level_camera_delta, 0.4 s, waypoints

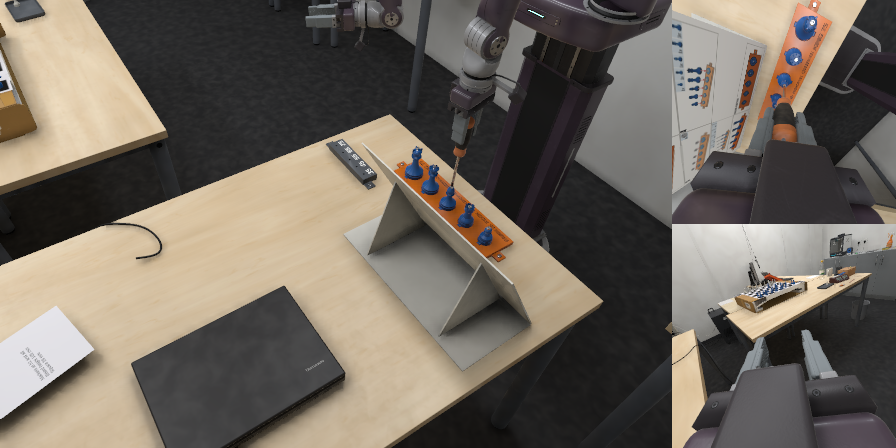R -65 687 1394, -99 9 9, 9 0 100, 50. L 282 702 895, 1 100 1, 72 -1 69, 30. Base. Camera 942, 0 75 67, 100 0 0

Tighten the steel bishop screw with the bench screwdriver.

R500500500 L500504500500615501498 B500500500
